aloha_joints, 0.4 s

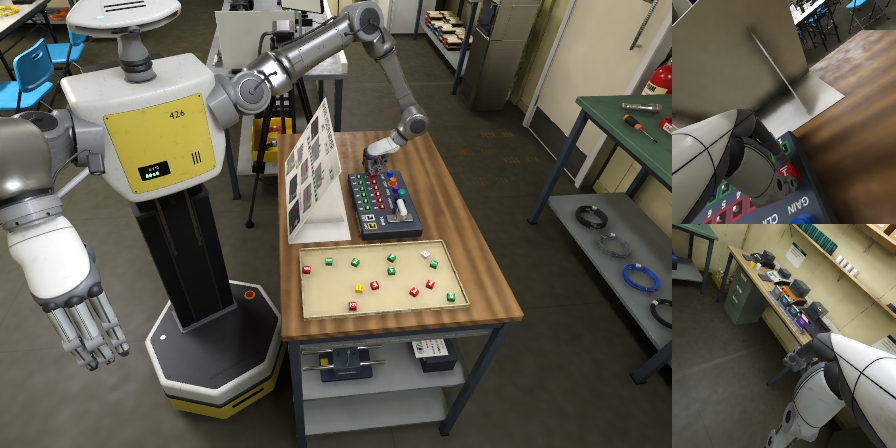R joints 79 66 -37 101 -107 98 -133, 606 -222 423, 0 0 -100, 100 0 0, 104, tips 9 -10 133, 25 112 135, 7 113 135, -11 113 131. L joints 32 113 -103 90 -30 69 8, 170 628 57, -2 -3 -100, 43 90 -4, 5, tips 16 -35 134, 17 -64 135, 7 -49 68, -12 -47 60. Torso joints 787. Base. Camera 1033 -152 899, -59 43 -69, 57 82 3
[0.560, 1.975, -1.794, 1.566, -0.523, 1.196, 0.141, 0.05, 0.016, -0.035, 0.134, 0.017, -0.064, 0.135, 0.007, -0.049, 0.068, -0.012, -0.047, 0.060, 1.382, 1.146, -0.644, 1.770, -1.865, 1.715, -2.320, 1.00, 0.009, -0.010, 0.133, 0.025, 0.112, 0.135, 0.007, 0.113, 0.135, -0.011, 0.113, 0.131, 0.787, 0.000, 0.000, 0.000]

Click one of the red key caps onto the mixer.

[0.553, 1.959, -1.799, 1.553, -0.515, 1.188, 0.134, 0.00, 0.020, -0.071, 0.117, 0.024, -0.028, 0.116, 0.007, -0.048, 0.068, -0.012, -0.047, 0.060, 1.386, 1.142, -0.647, 1.767, -1.867, 1.717, -2.319, 1.00, 0.009, -0.010, 0.133, 0.025, 0.112, 0.135, 0.007, 0.113, 0.135, -0.011, 0.113, 0.131, 0.787, 0.000, 0.000, 0.000]
